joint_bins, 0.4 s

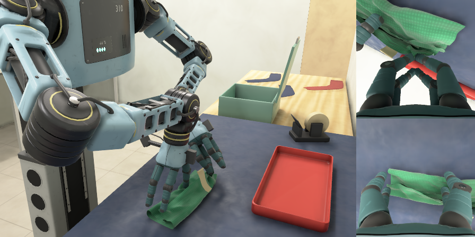R joints 57 31 -91 112 61 -91 -7, 324 -81 38, -9 -10 -99, 0 99 -10, 112, tips 19 -64 131, 19 64 131, -19 65 131, -19 -65 131. L joints 36 50 -90 127 -11 -57 21, 394 65 51, 67 -34 -66, 0 89 -45, 0, tips 19 6 129, 19 -7 131, -19 -5 132, -19 4 132. Torso joints 810. Base. Camera 623 -688 485, -39 85 -35, 91 42 1

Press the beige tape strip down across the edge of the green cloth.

128 128 128 128 128 128 128 255 128 128 128 128 128 128 128 128 128 128 128 128 128 128 128 128 128 128 128 0 128 128 128 128 128 128 128 128 128 128 128 128 128 128 128 128
